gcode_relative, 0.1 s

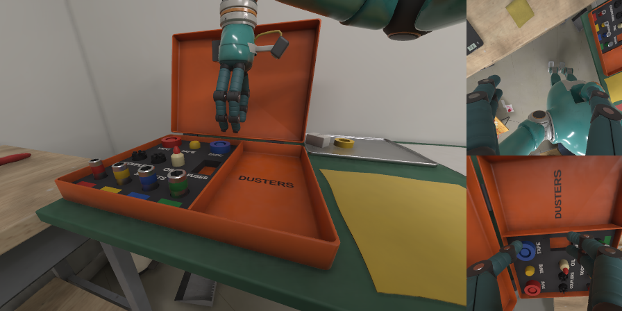R 405 -286 1019, 1 0 -100, -48 87 -1, 67, tips 0 -42 146, 12 42 147, -12 42 147. L 289 233 1353, 0 0 -100, 0 -100 0, 126, tips 0 75 145, 12 -74 147, -12 -74 147. Base. Head -43 23. Camera 176 -63 1074, 67 -63 -39, -68 -73 0

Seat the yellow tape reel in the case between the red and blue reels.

T1 G91 G1 X-16.0 Y-14.6 Z0.7 A0.0 B0.0 C0.0 S67.4
